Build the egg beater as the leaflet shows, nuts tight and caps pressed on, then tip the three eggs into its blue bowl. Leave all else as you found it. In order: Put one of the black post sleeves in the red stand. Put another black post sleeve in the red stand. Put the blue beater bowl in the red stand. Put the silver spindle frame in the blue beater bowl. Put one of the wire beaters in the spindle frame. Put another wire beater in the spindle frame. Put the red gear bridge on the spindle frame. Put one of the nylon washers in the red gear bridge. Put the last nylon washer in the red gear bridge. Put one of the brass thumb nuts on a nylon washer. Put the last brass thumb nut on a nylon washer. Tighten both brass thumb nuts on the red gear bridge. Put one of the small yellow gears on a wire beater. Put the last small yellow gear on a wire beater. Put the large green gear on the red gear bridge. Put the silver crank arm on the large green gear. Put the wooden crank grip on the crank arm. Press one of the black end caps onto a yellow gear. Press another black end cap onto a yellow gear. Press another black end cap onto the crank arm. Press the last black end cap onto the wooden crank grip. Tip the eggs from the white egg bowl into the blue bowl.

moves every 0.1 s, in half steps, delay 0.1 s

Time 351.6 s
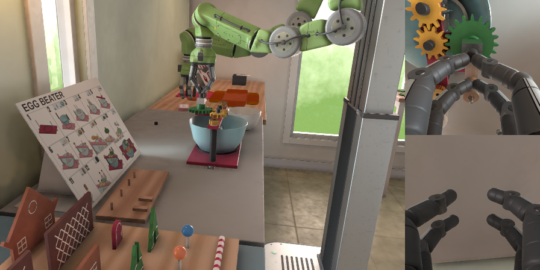C517 R491575650500600500474500403035t518474646i518526647m482526647r482474647e565516632 L506554573499600500401499515001t518506647i518489647m482493647r482507647e573508537

hold
L503526497t501500500
hold
hold
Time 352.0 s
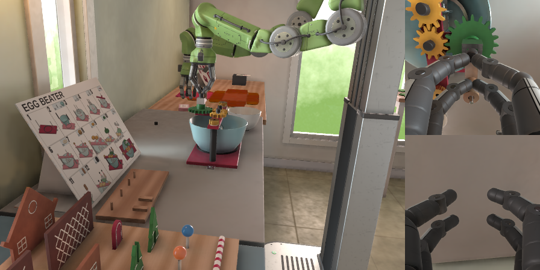C517 R491575650500600500474500403035t518474646i518526647m482526647r482474647e565516632 L506554573499600500401499514001t518506646i518489647m482493647r482507647e572508537

L503516497t500507500i500499499m500495499r500505499
L503506497t500514500i500493499m500489499r500511499
L503498497t500519500i500487499m500486499r500513499
L503486497t500519501i500486500m500489500
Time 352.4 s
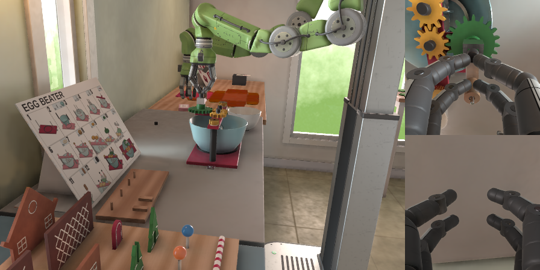C517 R491575650500600500474500403035t518474646i518526647m482526647r482474647e565516632 L506554573500600499401500515005t519510645i518489646m482490646r482511647e572508537

L504474498t500505500i500493500r500506500
L505474497t500497500i500499501
L505482497i500502501
hold
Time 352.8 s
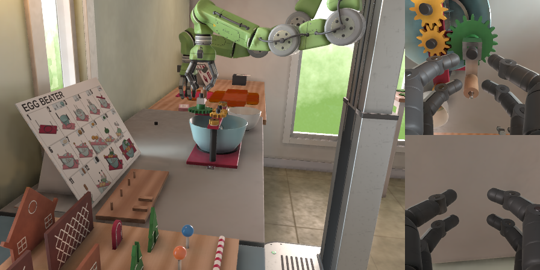C517 R490576650500600500474500403035t518474646i518526647m482526647r482474647e566516631 L506551573500600500401500515031t519524646i518477646m482479646r482521646e573506537

hold
hold
L500500500
R500496497t500502500i500497500m500497500r500503500 L503498497i500499500m500499500r500501500
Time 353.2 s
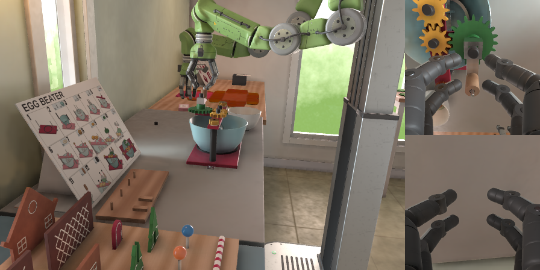C517 R490575650500600500474500403035t518474646i518526647m482526647r482474647e565516632 L506550573500600500401500515027t519521646i518479647m482479646r482521646e572506537

R487484491502496510500t500505500i500495500m500495500r500505500 L505494483500494500500
R468470482503494521500i500495500r500505500 L505490464500486500500
R448462477505490534500t500501500i500498500m500499500r500502500 L503490433500470500500t500501501
R436460478507488541500t500506498i500490497m500490497r500510497 L505492405500456500500
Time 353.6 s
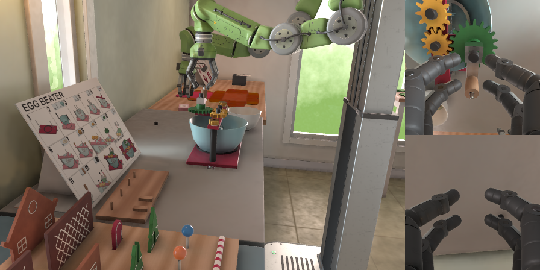C517 R487573649493600501476499403027t518478646i518522647m482522646r482478647e566517631 L506549570500600500401500510028t519521646i518478647m482478647r482522646e573506535

R439466481508490534500t500501500i500499500m500498500r500502500 L505494386500444500500
R452474484504494522500t500504499i500494498m500494498r500506498 L506494379500434500500
R475486491t500498501i500504501m500503501r500497501 L506496379499426499500
Ri500503501 L506496379499422499500
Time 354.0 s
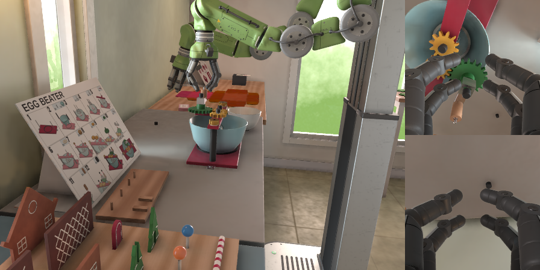C517 R474566645471596504483499401020t518481646i518517646m482518645r482483646e567518628 L507547548499600501404500472029t519522647i518478647m482478647r482522646e579507528

R503500500501500501500t500498501 L506496379499418499500
R503500500 L509496379499414499500
L511498376499410499500
L513498377499410499500
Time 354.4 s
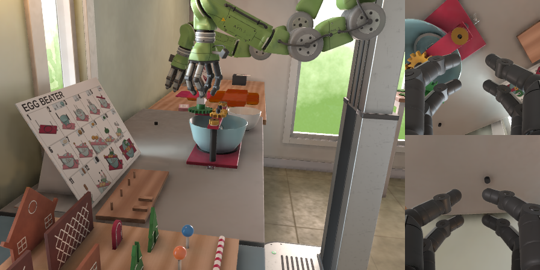C517 R473566645470595504483499401024t518480646i518520646m482520646r482480646e567518628 L508547523500600501435501424029t519522647i518478647m482478647r482522646e582509522

L517498379499410499500e499494475
L522498380497412500500e500492476
L530496382496412499500e500496476
L539494385499414499500
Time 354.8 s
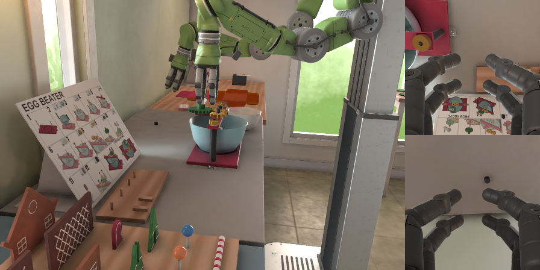C517 R472566645470595504483499401024t518480647i518520646m482520646r482480646e567518628 L511547498500600501494501400029t519522647i518478647m482478647r482522646e582509517

L549494388499418499500
L556494392499424499500
L562492397497428500500
L568490400497434500500
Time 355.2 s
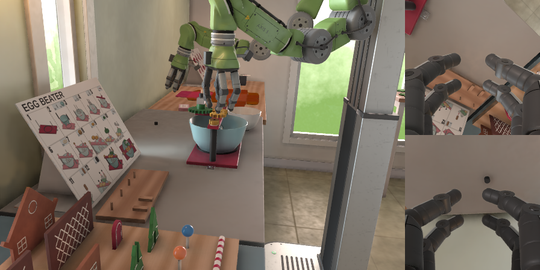C517 R473566645470595504483499401024t518480647i518520646m482520646r482480646e567519628 L520546475500600501551501414029t519522647i518478647m482478647r482522646e583509511

L573490404499442499500
L574490405499454499500
L573488410499474499500
L569488417
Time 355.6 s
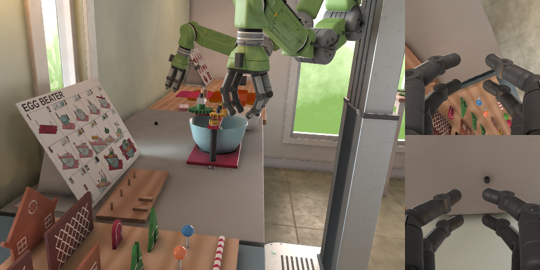C517 R473565645470595504483499401024t518480647i518520646m482520646r482480646e567518628 L535544454500600501582501443029t519522647i518478647m482478647r482522646e585509505

L556490435
L543494455
L523496477
Le503484505
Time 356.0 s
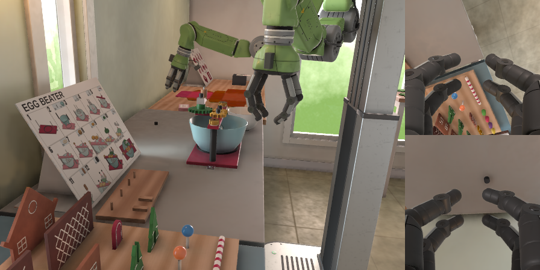C517 R473565644470595504483499401024t518480647i518520646m482520646r482480646e567518628 L546542439500600501584501446029t519522647i518478647m482478647r482522646e586506500

hold
hold
hold
hold
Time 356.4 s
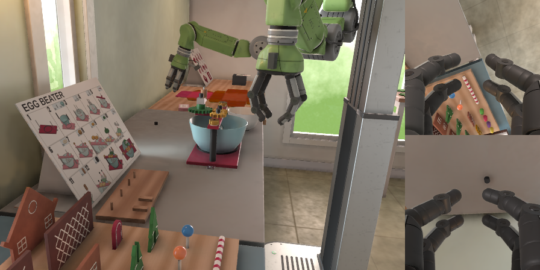C517 R472566645470595504483499401024t518480647i518520646m482520646r482480646e567518628 L547542439500600500584500446029t519522647i518478647m482478647r482522646e586506499

R504498501
L503498503
R503498503
hold
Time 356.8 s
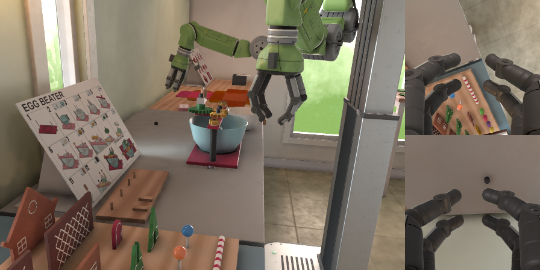C517 R473565645470595504483499401024t518480647i518520646m482520646r482480646e567519628 L547542439500600500584500446029t519522647i518478647m482478647r482522646e586506500

hold
hold
R503502500 L501502501e502490504
R503514500e499518501 L501514501e502502504
R503530503e499536501 L503530503e500526503
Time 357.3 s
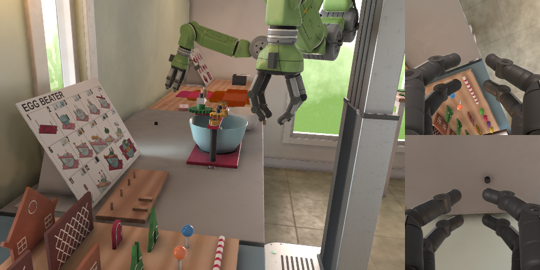C517 R473566645470595504483499401024t518480647i518520646m482520646r482480646e567518628 L547542439500600500584500446029t519522647i518478647m482478647r482522646e587505500

R503546503e499548501 L503546503e500546500
R501552501e500548500 L501552501e500552500
R503556500e500548500 L501554501e500554500
R503550500e500548500 L503550500e500550500
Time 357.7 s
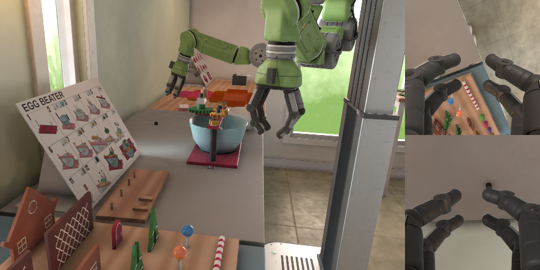C517 R473574645470595504483499401024t518480647i518520646m482520646r482480646e567527628 L547551439500600500584500446029t519522647i518478647m482478647r482522646e587513500

R501546501e499546501 L503546500e500548500
R501544501e499546501 L503544500e500548500
R501542501e499546501 L501542501e500546500
R501536501e499544501 L501536501e500540500
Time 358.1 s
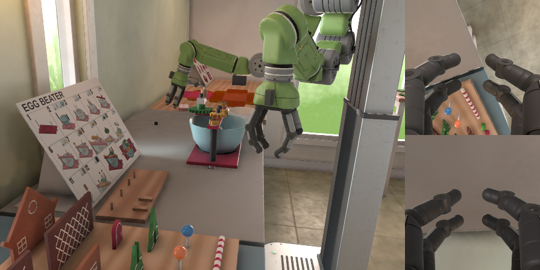C517 R473585645470595504483499401024t518480647i518520646m482520646r482480646e567537628 L547562439500600500584500446029t519522647i518478647m482478647r482522646e587523500

R501524501e497534500 L503524503e500528500
hold
hold
hold
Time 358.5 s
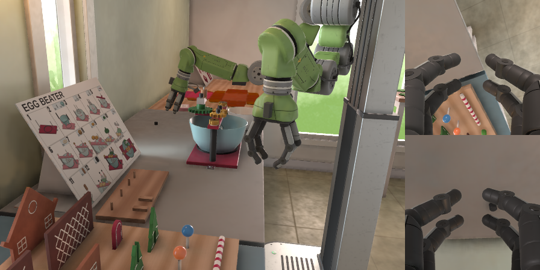C517 R473591645470595504483499401024t518480647i518520646m482520646r482480646e567544628 L547567439500600500584500446029t519522647i518478647m482478647r482522646e587529500

R504500501
hold
R496500496500500503500
R476498484500498506500
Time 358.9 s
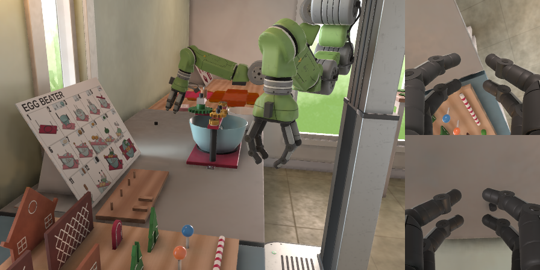C517 R473590645470595504483499401024t518480647i518520646m482520646r482480646e567544628 L547567439500600500584500446029t519522647i518478647m482478647r482522646e587529500

R455498473501496511500
R434504468502494518500
R430514470504496520500
R444522479504498514500
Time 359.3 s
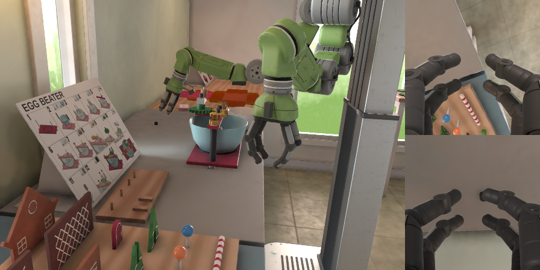C517 R464591640463593504486499401024t518480647i518520646m482520646r482480646e563543627 L547567439500600500584500446029t519522647i518478647m482478647r482522646e587529500

R465522491
R486512498
hold
hold
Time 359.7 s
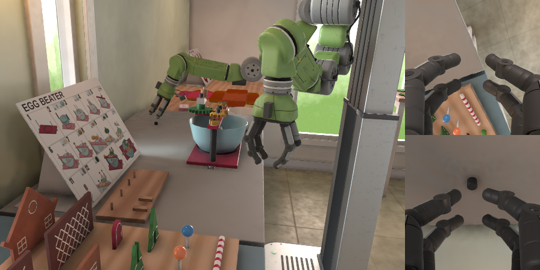C517 R455595637457590506487500401024t518480647i518520646m482520646r482480646e559540625 L547567439500600500584500446029t519522647i518478647m482478647r482522646e587529500

hold
hold
hold
R500500503
L501498501
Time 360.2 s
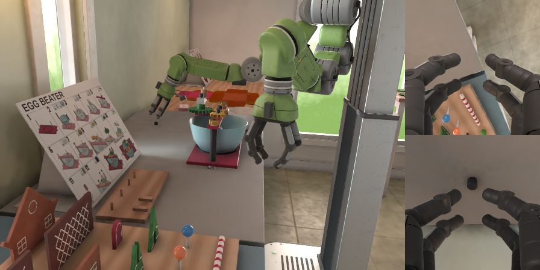C517 R455594637457590506487500401024t518480647i518520646m482520646r482480646e559540625 L547567439500600500584500446029t519522647i518478647m482478647r482522646e587529500

R501498501
hold
hold
R499508501
R494520500
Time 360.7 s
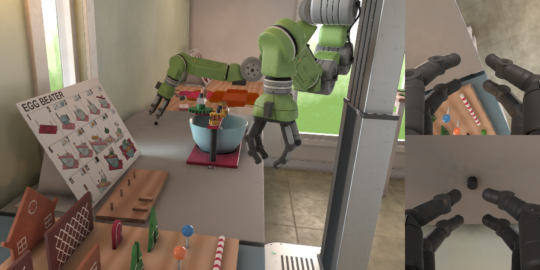C517 R455595637457590506487500401024t518480647i518520646m482520646r482480646e558540625 L547567439500600500584500446029t519522647i518478647m482478647r482522646e587529500

R492526500
R490526502
R492520503
R495516503
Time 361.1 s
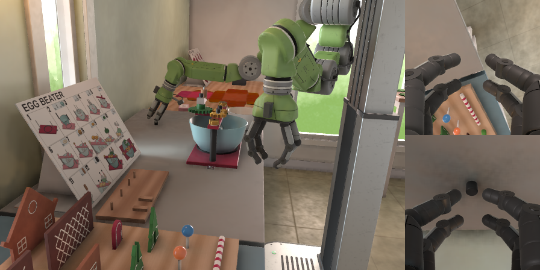C517 R452600637457590506487500401024t518480647i518520646m482520646r482480646e556539626 L547567439500600500584500446029t519522647i518478647m482478647r482522646e587529500

R496508502
R500506500
hold
hold
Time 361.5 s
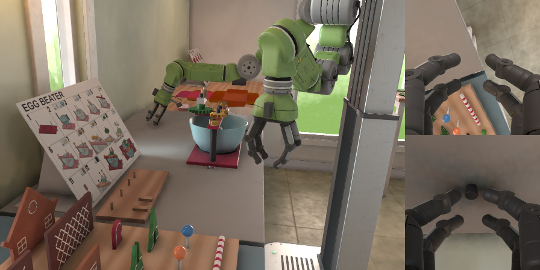C517 R451602637457590506487500401024t518480647i518520646m482520646r482480646e555538626 L547567439500600500584500446029t519522647i518478647m482478647r482522646e587529500

hold
Rt500505500i500495500m500496500r500504500
hold
Rt500505500i500495500r500504500
Rt500505500i500495500m500496500r500504500
Rt500505500i500495500r500504500
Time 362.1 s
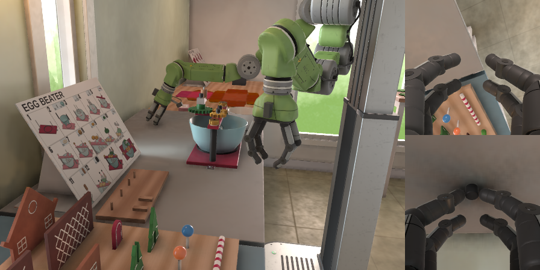C517 R451602637457590506487500401015t518485647i518515647m482517646r482484646e555538626 L547567439500600500584500446029t519522647i518478647m482478647r482522646e587529500

Rt500499500i500500499m500496501r500504501
Rt500499499i500500499m500496500r500504500
Rm500495500r500505500
Rm500495500r500505500
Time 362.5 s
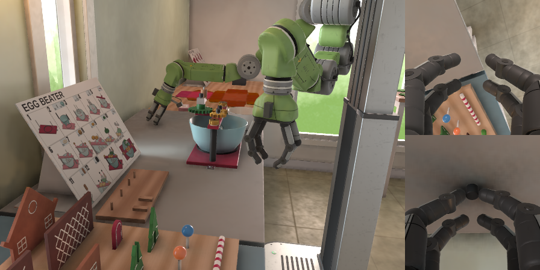C517 R451602637457590506487500401014t518485647i518515647m482513647r482488647e555538626 L547567439500600500584500446029t519522647i518478647m482478647r482522646e587529500

Rm500495500r500505500
Rm500495500r500505500
Rt500502500i500497499m500497499r500503499
Rt500507498i500489496m500490495r500510495
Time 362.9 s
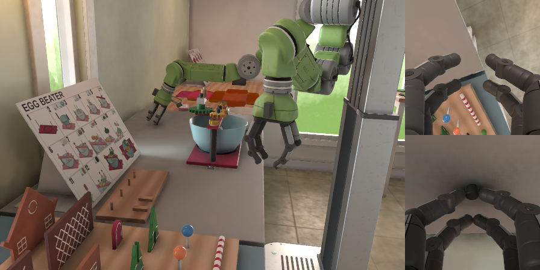C517 R451602637457590506487500401014t518485646i518515646m482507647r482493647e555538626 L547567439500600500584500446029t519522647i518478647m482478647r482522646e587529500

Rt500512495i500482493m500483491r500517491
R503490503t500513494i500481492m500482490r500518490
R503474503t500514494i500481492m500482490r500519490
R504460498
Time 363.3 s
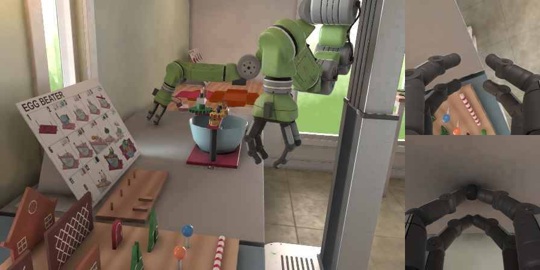C517 R451602637457590506487500401010t518487646i518513646m482506646r482495646e555538626 L547567439500600500584500446029t519522647i518478647m482478647r482522646e587529500

R505454491
R509442481499512501500
R511422470497530500500
R515412460497542500500
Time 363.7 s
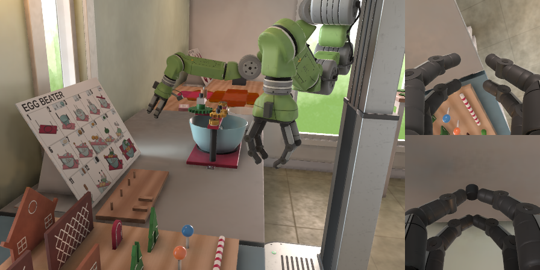C517 R452592636457590507484499401010t518487646i518513646m482506646r482495646e556538625 L547567439500600500584500446029t519522647i518478647m482478647r482522646e587529500

R513406455497546500500
R513418458499538499500
R511434470499522499500
R508460483
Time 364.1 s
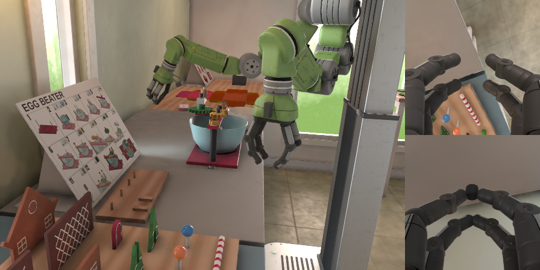C517 R455574627460590517456498410010t518487646i518513646m482506646r482495646e555535618 L547567439500600500584500446029t519522647i518478647m482478647r482522646e587529500

R505482494
hold
hold
hold
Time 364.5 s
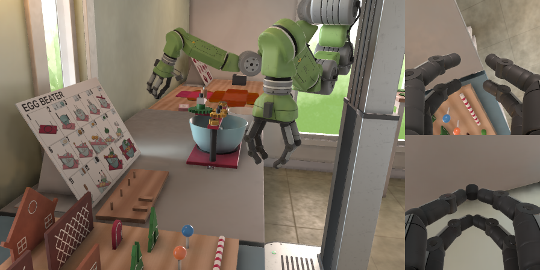C517 R455569625461590518453498412010t518487646i518513646m482506646r482495646e554534617 L547567439500600500584500446029t519522647i518478647m482478647r482522646e587529500

B496500500
B485500500
B469500500
B455500500
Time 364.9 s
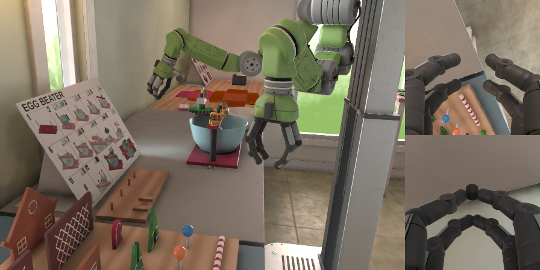C517 R456570625461590518453498412010t518487646i518513646m482506646r482495646e557533616 L548567439501600500584499446029t519522647i518478647m482478647r482522646e589529500

B445500500
B441500500
B442501500
B450501500
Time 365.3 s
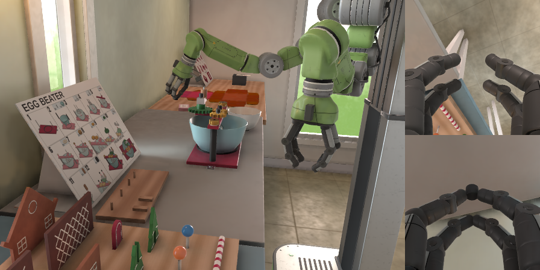C517 R479569621461590518453497412010t518487646i518513646m482506646r482495646e578534613 L571567435500600500584500446029t519522647i518478647m482478647r482522646e610529497

B462500500
B477500500
hold
hold
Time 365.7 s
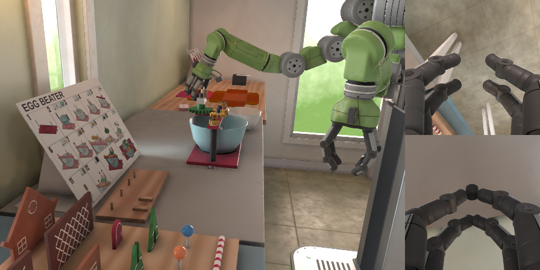C517 R497568618460590518453497412010t518487646i518513646m482506646r482495646e594533611 L588567433500600500584501446029t519522647i518478647m482478647r482522646e627529494

hold
hold
hold
hold
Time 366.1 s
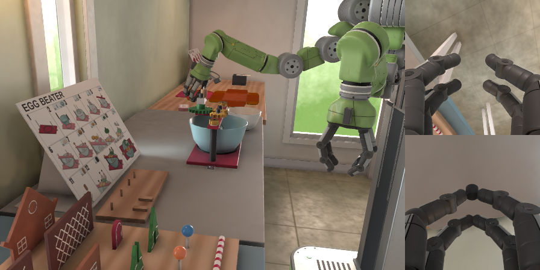C517 R494570619461590518453498412010t518487646i518513646m482506646r482495646e594533611 L586567433501600500584500446029t519522647i518478647m482478647r482522646e626529494

hold
hold
hold
hold
